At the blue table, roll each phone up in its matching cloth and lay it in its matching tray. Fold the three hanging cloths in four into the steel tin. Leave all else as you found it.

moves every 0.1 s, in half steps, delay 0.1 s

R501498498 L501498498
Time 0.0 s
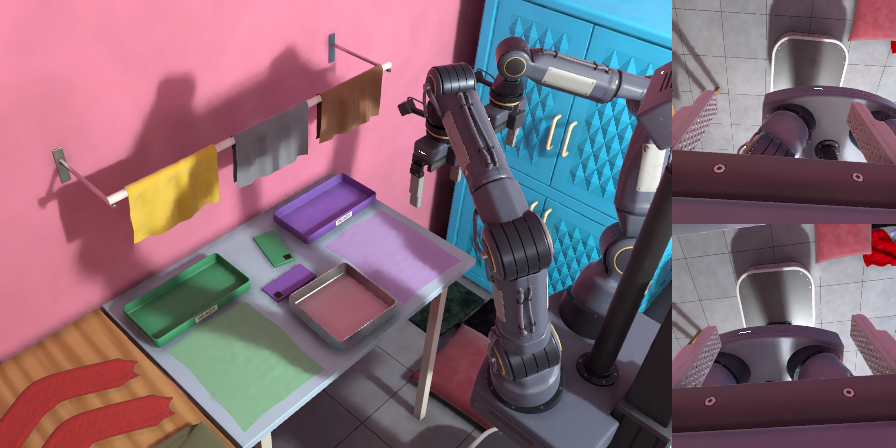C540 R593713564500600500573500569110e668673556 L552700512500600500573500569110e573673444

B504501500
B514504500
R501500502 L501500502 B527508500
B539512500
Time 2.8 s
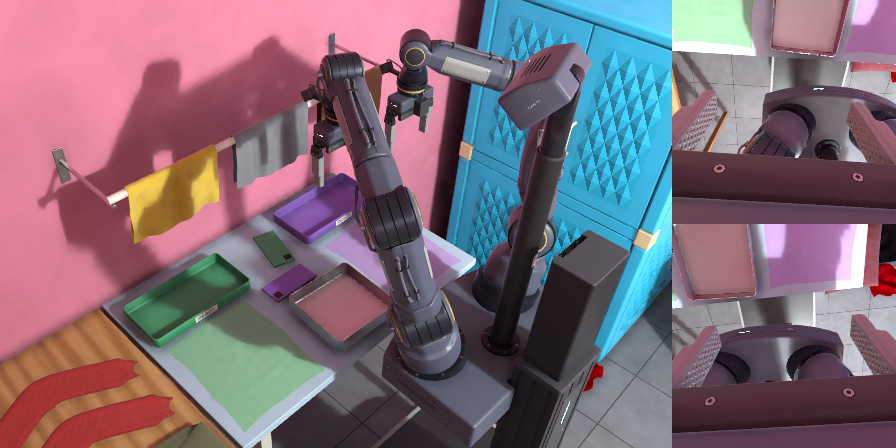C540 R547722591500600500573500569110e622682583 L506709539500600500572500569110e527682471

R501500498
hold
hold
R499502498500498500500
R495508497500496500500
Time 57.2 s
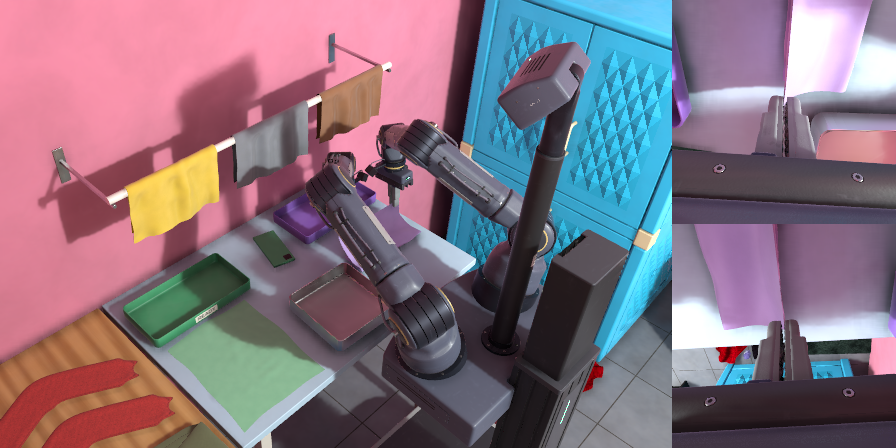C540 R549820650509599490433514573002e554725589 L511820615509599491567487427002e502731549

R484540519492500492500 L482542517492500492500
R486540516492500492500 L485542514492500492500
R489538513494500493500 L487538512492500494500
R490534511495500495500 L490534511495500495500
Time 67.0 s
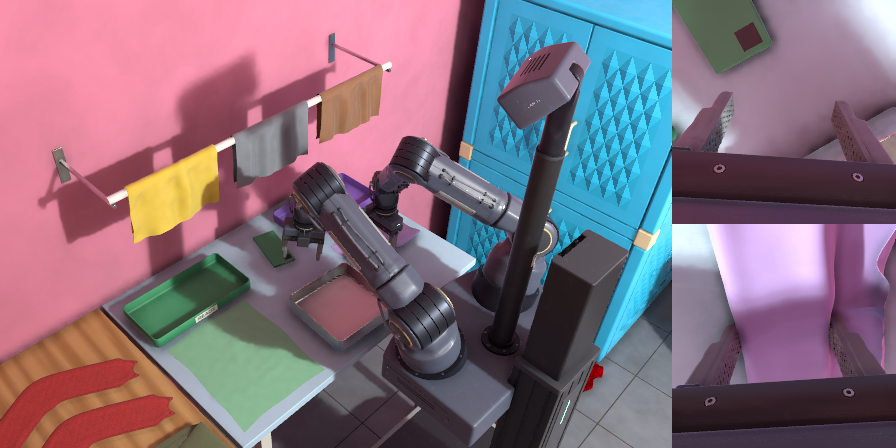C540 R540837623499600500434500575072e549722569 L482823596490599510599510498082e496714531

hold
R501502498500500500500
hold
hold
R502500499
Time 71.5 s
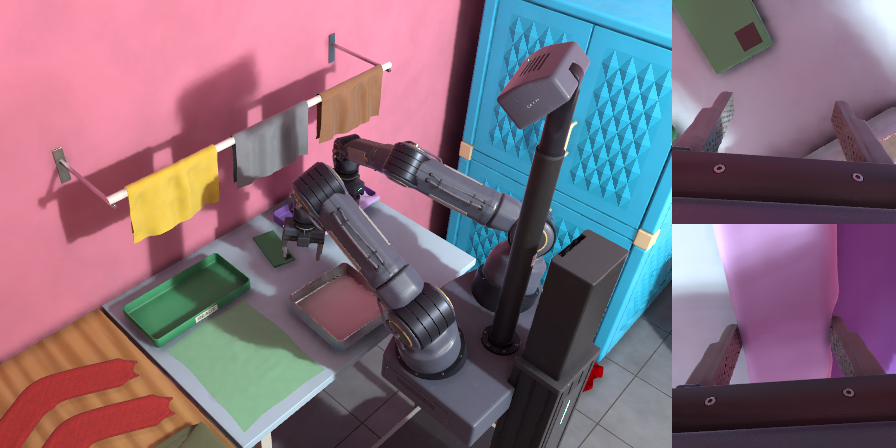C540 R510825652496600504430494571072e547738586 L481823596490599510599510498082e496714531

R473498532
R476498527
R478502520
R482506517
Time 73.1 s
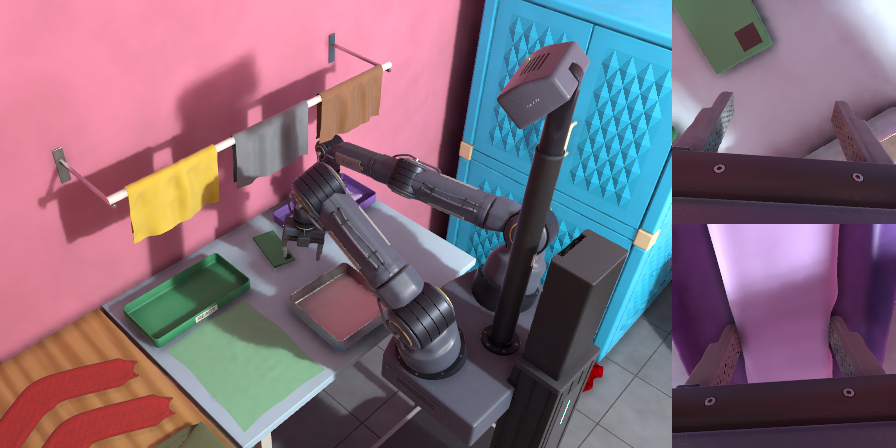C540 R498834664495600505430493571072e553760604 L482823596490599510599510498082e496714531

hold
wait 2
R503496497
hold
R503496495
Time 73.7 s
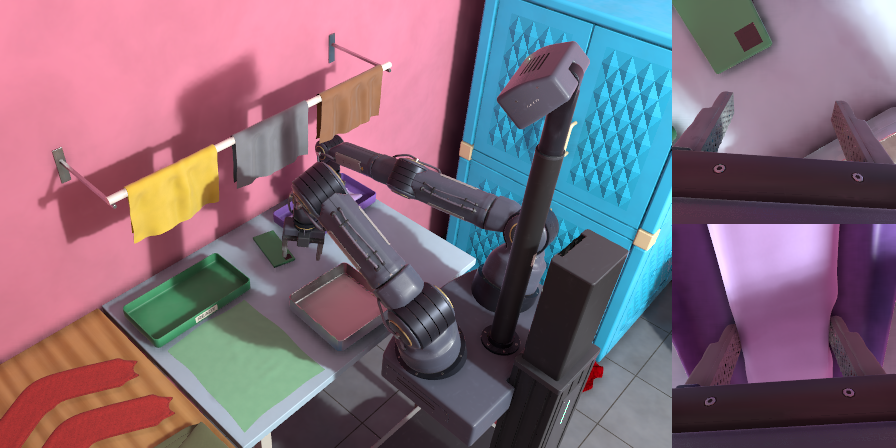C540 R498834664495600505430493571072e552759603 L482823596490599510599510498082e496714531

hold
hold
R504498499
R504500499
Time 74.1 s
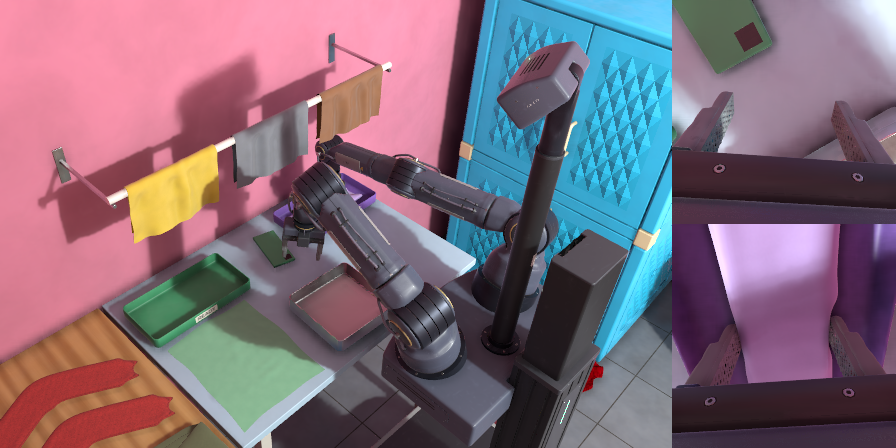C540 R498834664495600505430493571072e552759603 L482823596490599510599510498082e496714531

R504502499
R501502498
R503504497
R503504497
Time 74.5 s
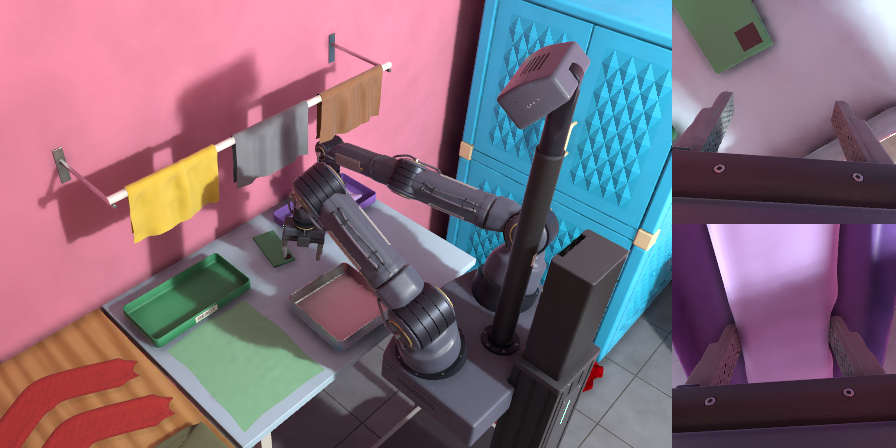C540 R498835664495600505430492571072e552760603 L482823596490599510599510497082e496714531

R503496497
hold
hold
hold
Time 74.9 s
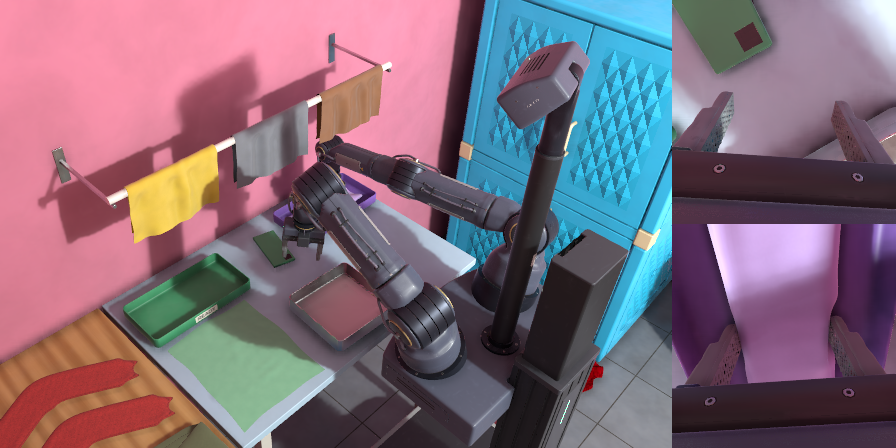C540 R498835664495600505430493571072e552760603 L482823596490599510599510498082e496714531

R501496498
hold
R503498497500500500514
hold
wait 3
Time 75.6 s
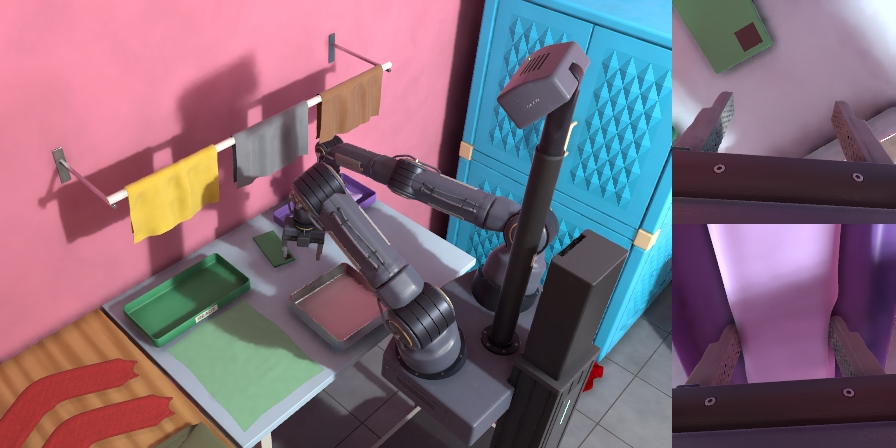C540 R498835664495600505430493571086e552760603 L482823596490599510599510498082e496714531

hold
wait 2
R503494497
R503488497
R505476497
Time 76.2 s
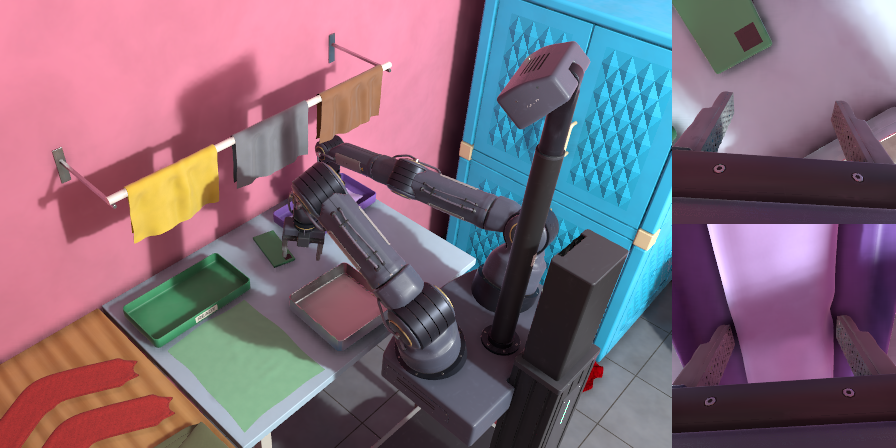C540 R498834664495600505430493571086e552759603 L482823596490599510599510498082e496714531

R507468496
R510462491502500499500
R517460485502498501500
R523468477
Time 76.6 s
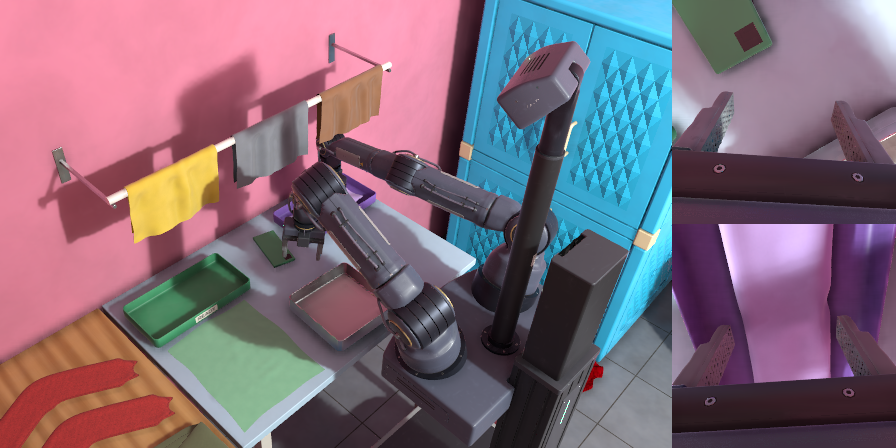C540 R499827663495600506430492571086e550750598 L482823596490599510599510497082e496714531

R531480467500500500496
R543490451500502500500
R556494438500502500494
R565494431
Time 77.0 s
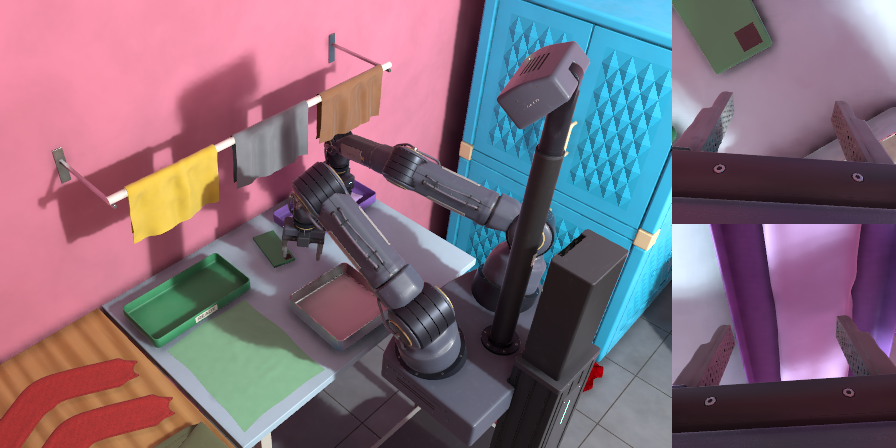C540 R507824654493600506430491571080e547736584 L481823596490599510599510497082e496714531

R568494428499500498492
R564490429
R559486433499500498490
R557478433497500497500
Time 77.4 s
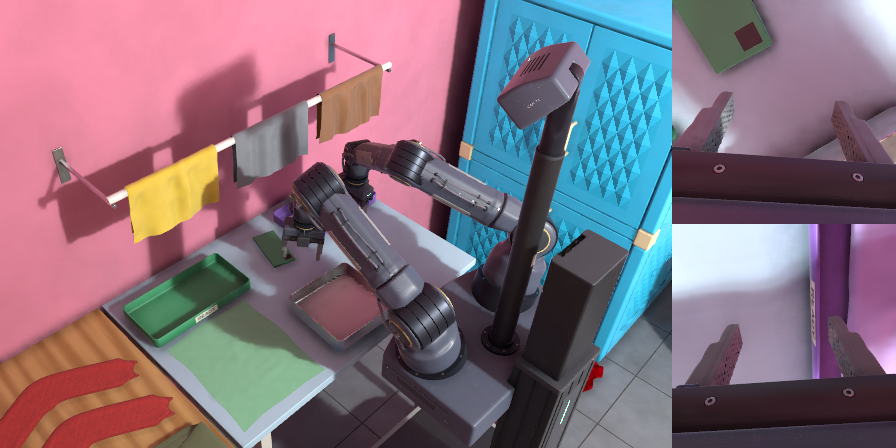C540 R521822639494600506430491571065e549723570 L481823596490599510599510497082e496714531

R555470436494500493491
R556464438492500492500e525454460
R553464441492500492497e526456464
R538470455
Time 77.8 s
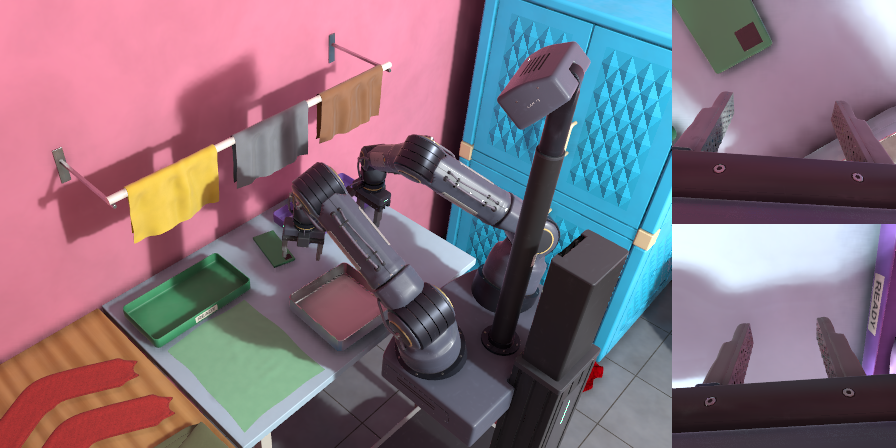C540 R532816625497600502430497571050e554712561 L481823596490599510599510498082e496714531

R524480473497500497500
R511490489497500497500
hold
R502500499
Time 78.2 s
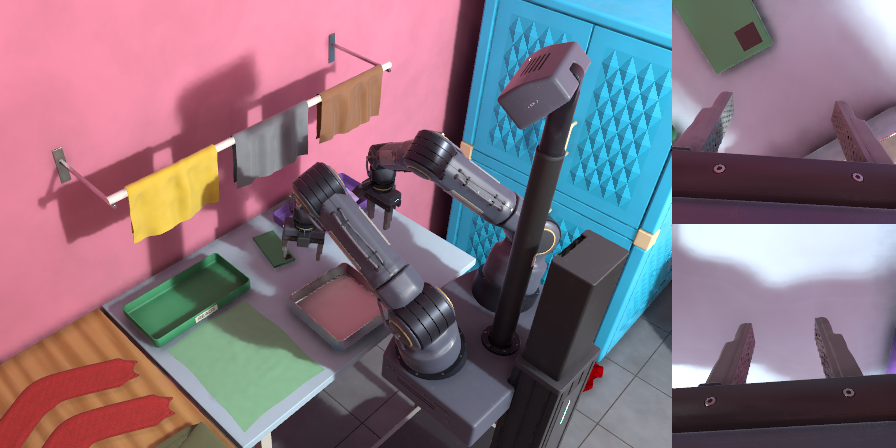C540 R536812620500600500430500571050e556710558 L481823596490599510599510498082e496714531

hold
hold
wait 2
R501500502
hold
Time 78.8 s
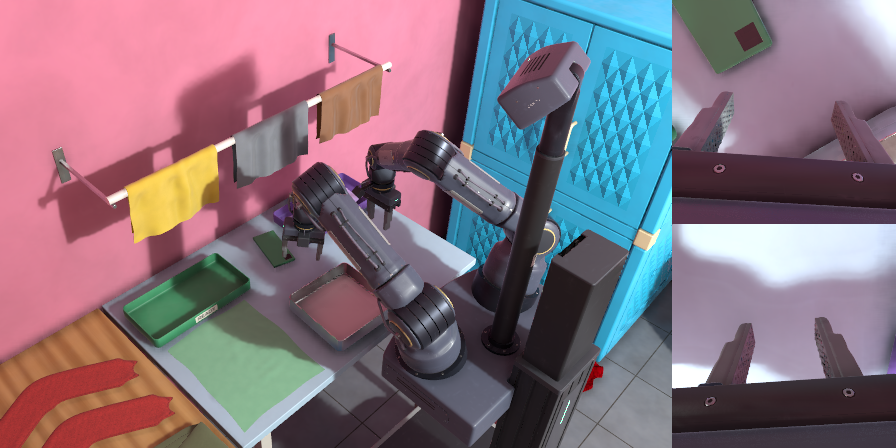C540 R536813621500600500430500571050e556710558 L481823596490599510599510498082e496714531

hold
hold
L499498502500496500500
L494498508499492498500
L486500516499486496500
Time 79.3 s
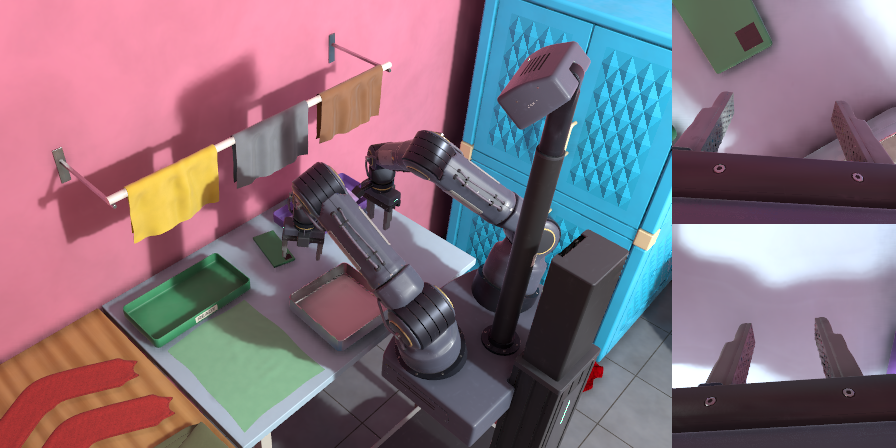C540 R536813621500600500430500571050e556710558 L481823597490599510600510499082e496715532

L479500522499482496503
L474502528499476496500
L473504530498474494500
L473506530498474494500
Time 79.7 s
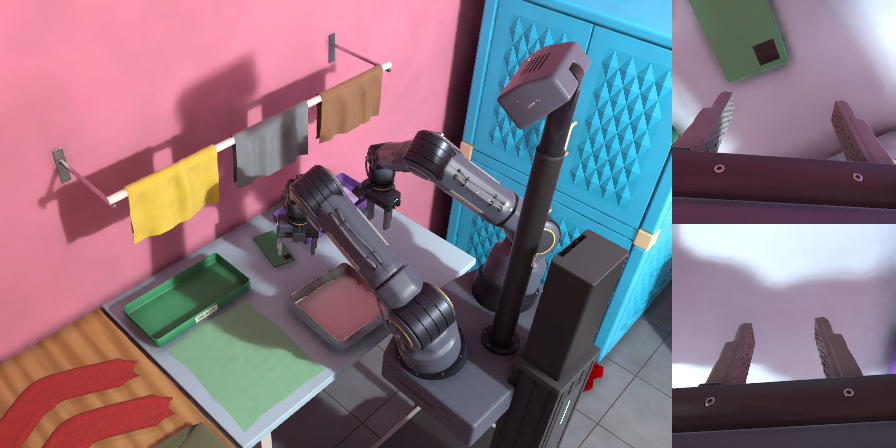C540 R536813621500600500430500571050e556710558 L476824602493599508599506515085e494721536

L473506530498476494500
L473506530497478497500
L474508528497480497500
L478510525497480497500
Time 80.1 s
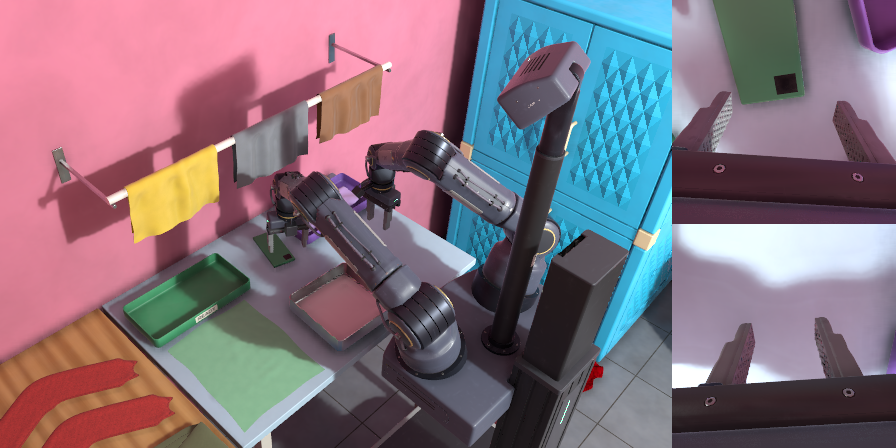C540 R536813621500600500430500571050e556710558 L470825609496600504595503531085e494730542

L478512525497482497500
L478516525497484497500
L479520524497484497500
L482522519498486499500
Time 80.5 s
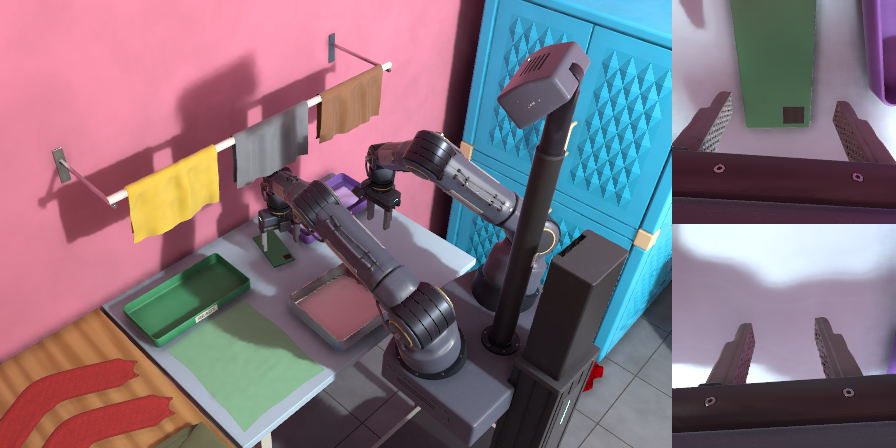C540 R536813621500600500430500571050e556710558 L464829614498600501590501544085e495741548

L488520516499490498500
L492514510499494498500
L495508505
L498502501500498500500
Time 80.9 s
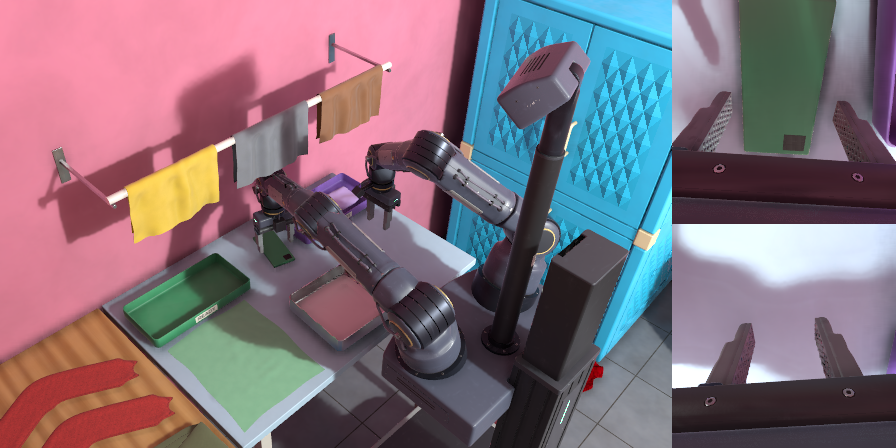C540 R536813621500600500430500571050e556710558 L462833618500600500587500550085e496750551

hold
hold
hold
L502500499
L502504499
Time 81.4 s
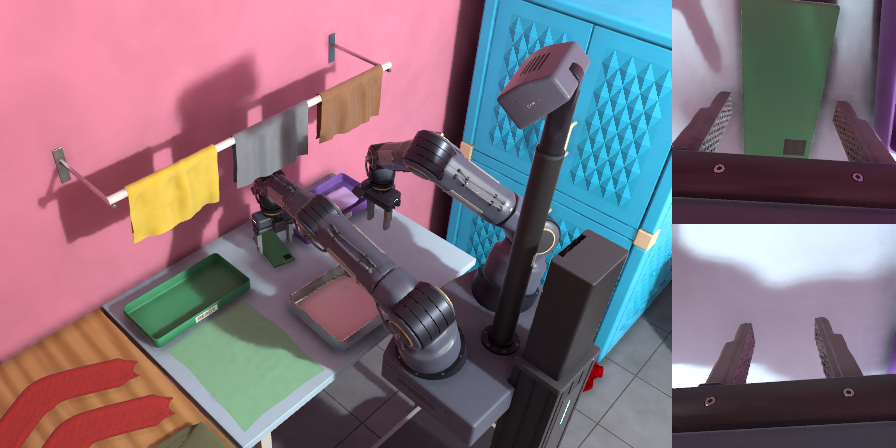C540 R536813621500600500430500571050e556710558 L461833618500600500586500551085e496751551

L501508498
L501508498
L501510498
L501510498
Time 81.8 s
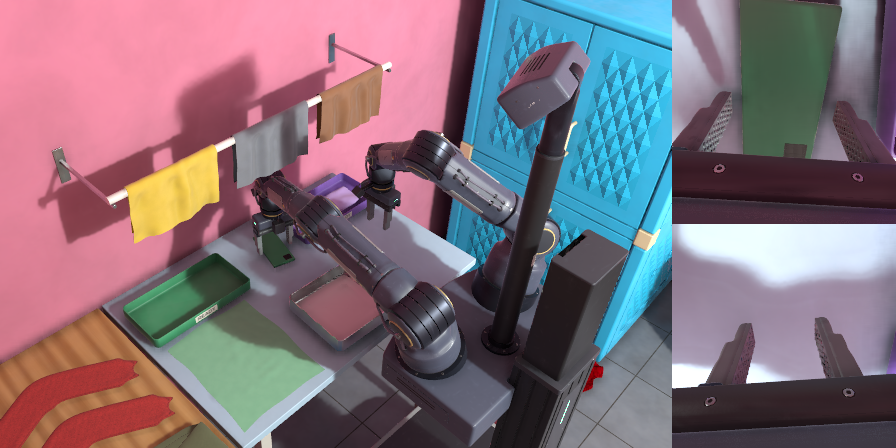C540 R536813621500600500430500571050e556710558 L461835618500600500586500551085e496752552

L501508498
L501506498501502502500
L501502498
hold
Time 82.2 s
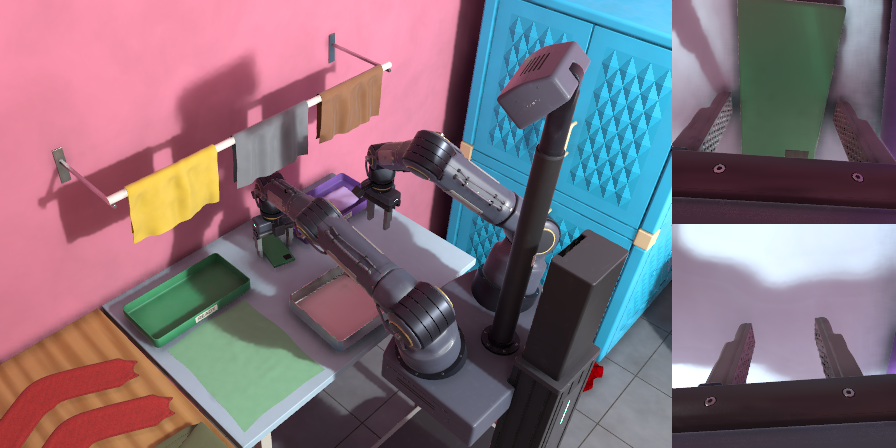C540 R536813621500600500430500571050e556710558 L461837618500600500587500550085e496753552

hold
L502498499500500500494
hold
hold
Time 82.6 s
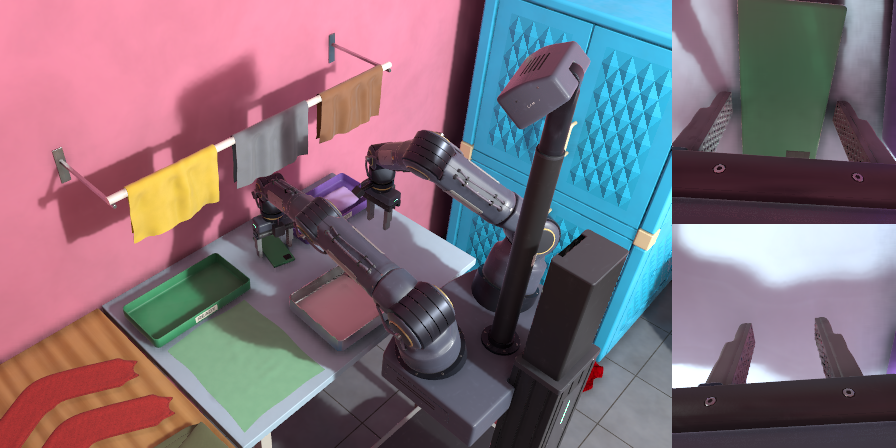C540 R536813621500600500430500571050e556710558 L461837618500600500587500550085e496753552

hold
L501498498500500500494
hold
L503498497500500500494
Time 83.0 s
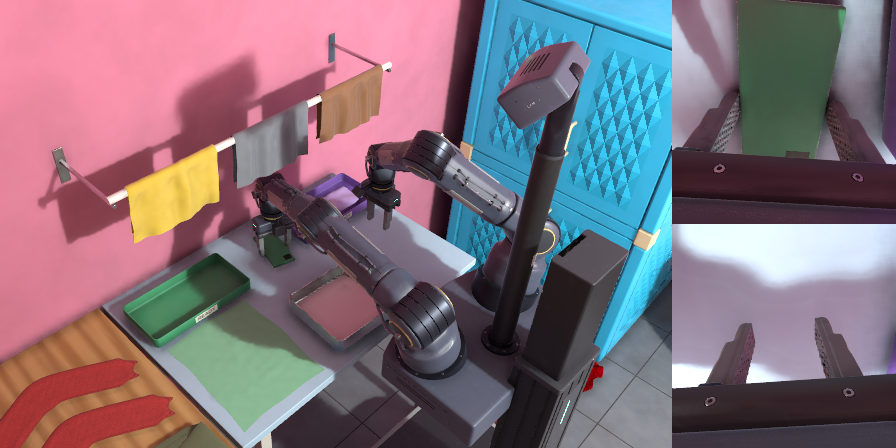C540 R536813621500600500430500571050e556710558 L461837618500600500587500550073e496753552

hold
L501498498500500500494
hold
hold
hold
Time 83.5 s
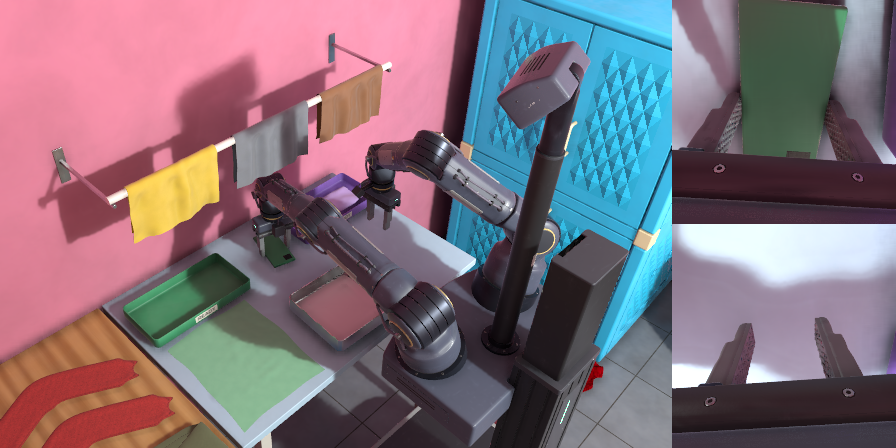C540 R536813621500600500430500571050e556710558 L461837618500600500587500550069e496753552

L504492499
L503486497
L505474495
L506466492
L508462490
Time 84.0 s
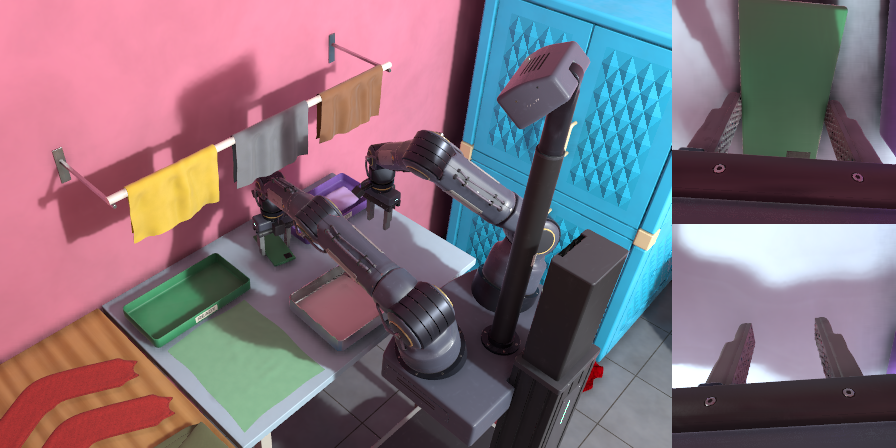C540 R536813621500600500430500571050e556710558 L461834617500600500587500550069e495749550

L508466483500502500500
L509472471500510500500
L509478454500518500500
L507482440500524500500
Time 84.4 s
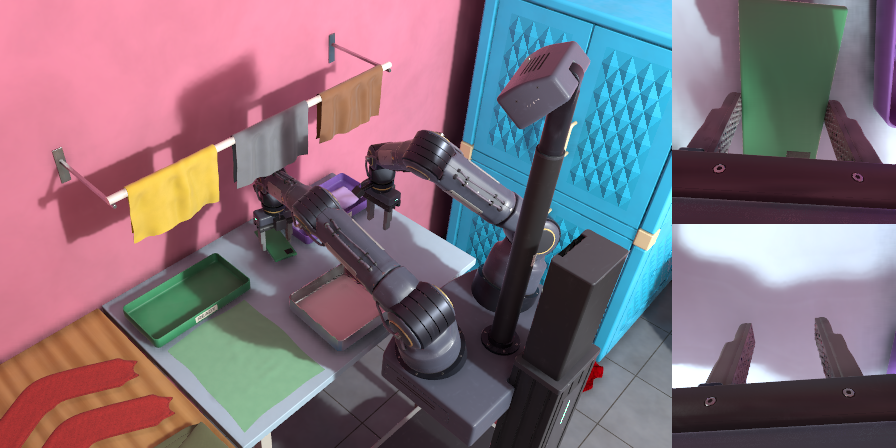C540 R536813621500600500430500571050e556710558 L463828612500600500589500545069e493737545

L506484428499530498500
L504486422499536498500
L502490421498536501500
L498492424498534501500
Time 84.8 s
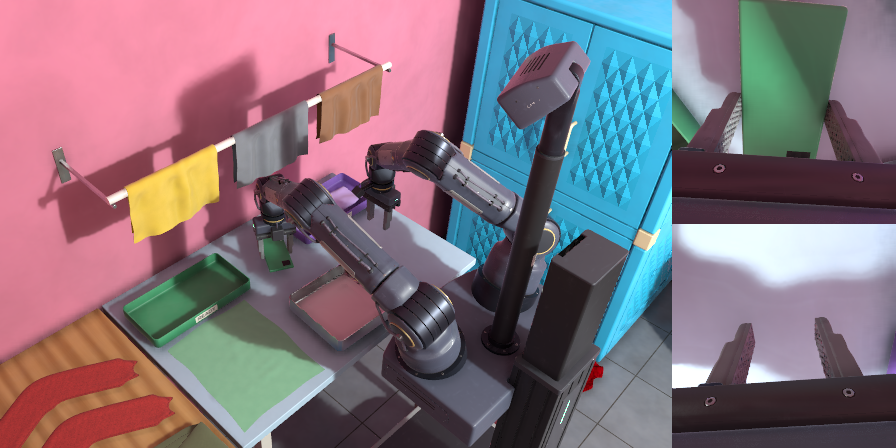C540 R536813621500600500430500571050e556710558 L463825597500600500597500523069e489725532

L494494431500532500500e477476446
L491496436500530500500
L489498435500530500500
L487496437500530500500
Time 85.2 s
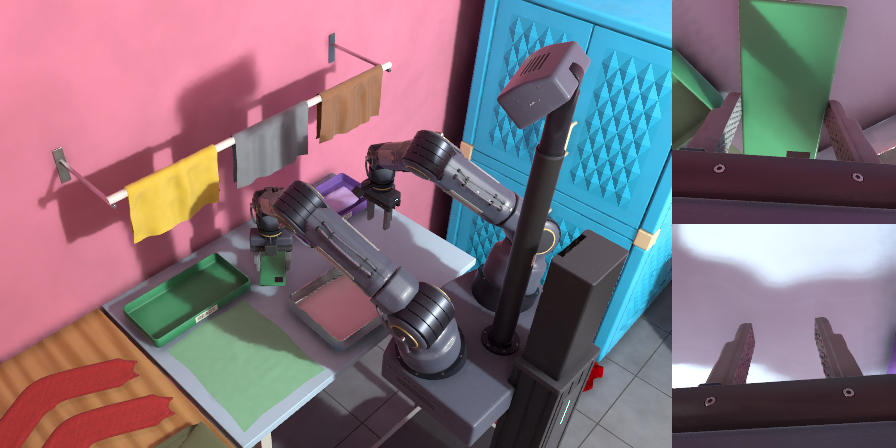C540 R536813621500600500430500571050e556710558 L462824582500600500600500498069e485720521

L484496438500528500500
L481498437500528500500
L483498434498528501500
L480496433498530501500
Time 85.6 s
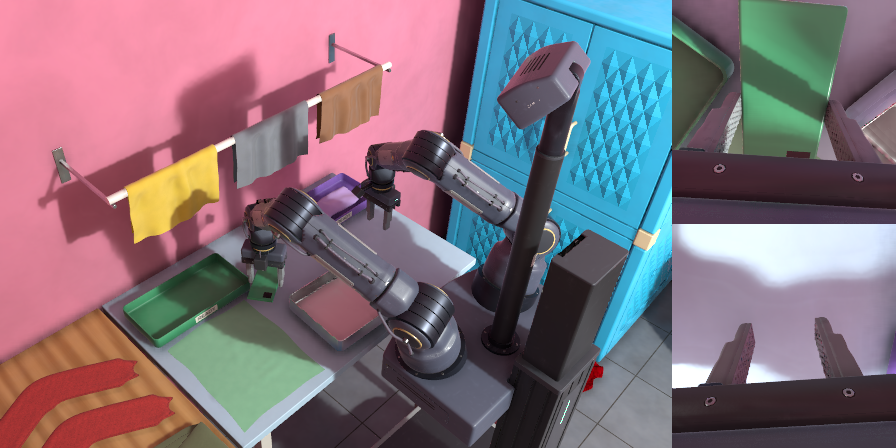C540 R536813621500600500430500571050e556710558 L458825568500600500597500477069e482716510

L480496433500530500500
L478500423500530500500
L476502415500530500500
L472506408500532500500
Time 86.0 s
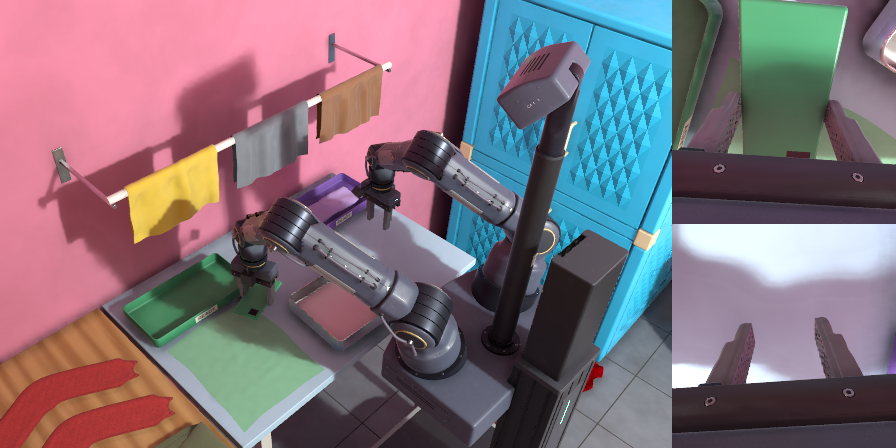C540 R536813621500600500430500571050e556710558 L452825552500600500589500455069e480714498

L472508408500532500500
L474510416500528500500
L477514428500526500500
L482518449500520500500
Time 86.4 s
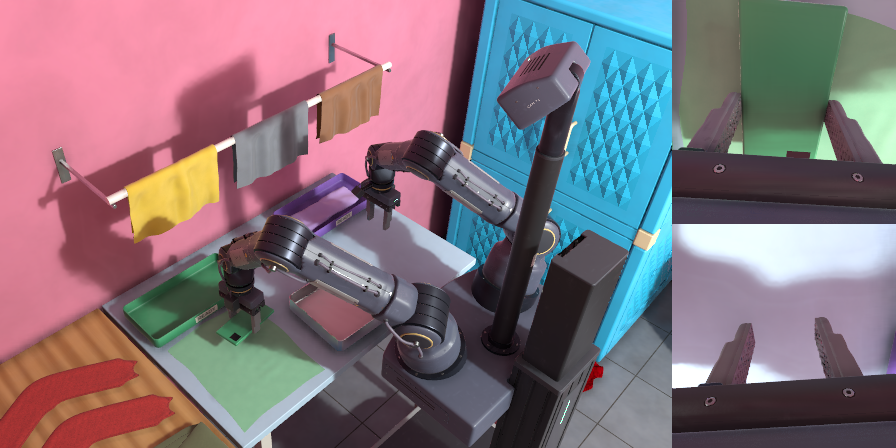C540 R536813621500600500430500571050e556710558 L446827533500600500577500436069e479715485

L487520468498512501500
L493522481498506501500
L496524486500504500500
L498518492
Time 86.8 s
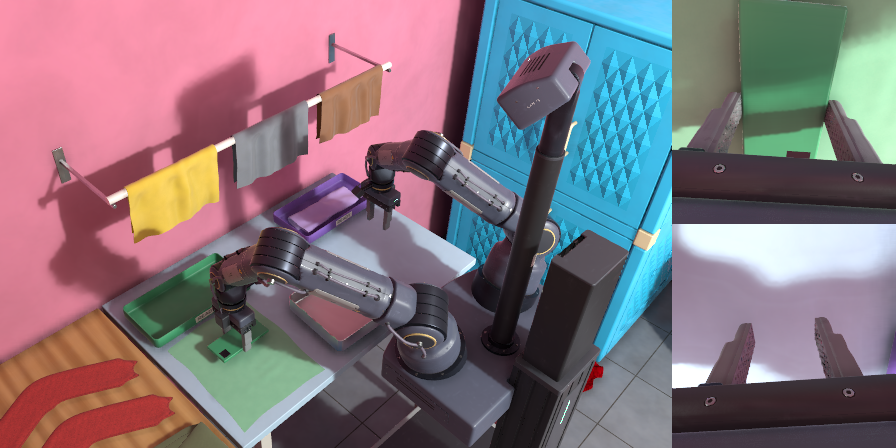C540 R536813621500600500430500571050e556710558 L443833526500600500571500429069e477718483

L499510498501502502500
hold
hold
hold
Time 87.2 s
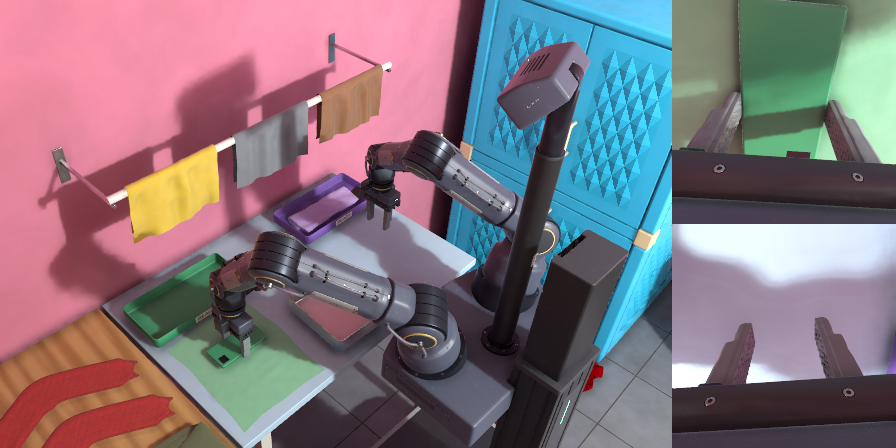C540 R536813621500600500430500571050e556710558 L443835526500600500570500428069e477719484

L504498499
L502500499
L502502499
L502502499
L502502499
